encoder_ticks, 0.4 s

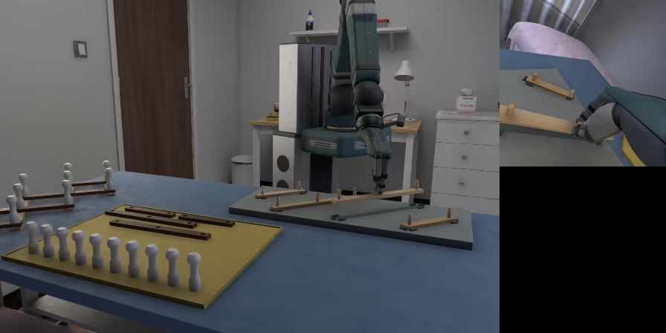R joints 46 21 125 -5 2, 426 -354 861, 4 -2 -100, 68 -73 4, 0, tips 15 37 125, 16 56 126, 6 44 69. Torso joints 549. Base. Camera 950 -1215 1127, -73 64 -22, 66 75 -1
2569,2287,3468,1989,2066,0,15,37,125,16,56,126,6,44,69,549,0,0,2048

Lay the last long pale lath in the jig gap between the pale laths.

2569,2326,3471,1946,2063,0,15,42,123,16,51,125,6,44,69,549,0,0,2048
